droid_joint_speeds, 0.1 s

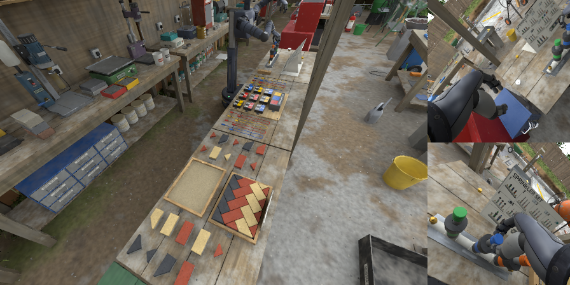R joints 75 22 -82 124 43 -101 90, 440 -1 211, -1 2 -100, 100 6 -1, 19, tips 15 29 124, 23 62 125, 6 63 125, -10 43 56, -22 42 51. L joints 81 102 -47 107 110 -85 -10, 371 479 426, 0 0 -100, -94 35 0, 34, tips 15 -22 124, 24 -71 125, 6 -71 125, -10 -40 66, -21 -39 59. Torso joints 733. Base. Camera 864 -2421 959, -34 60 -72, 89 45 -5

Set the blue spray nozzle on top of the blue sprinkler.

[-0.04, 0.03, -0.04, 0.02, -0.05, 0.02, 0.01, 0.96, 0.000, 0.000, 0.000, 0.000, 0.000, 0.000, 0.000, 0.000, 0.000, 0.000, 0.000, 0.000, 0.000, 0.000, 0.000, 0.00, 0.00, 0.00, 0.00, 0.00, 0.00, 0.00, 0.65, 0.000, 0.000, 0.000, 0.000, 0.000, 0.000, 0.000, 0.000, 0.000, 0.000, 0.000, 0.000, 0.000, 0.000, 0.000, 0.000, 0.000, 0.000, 0.00]
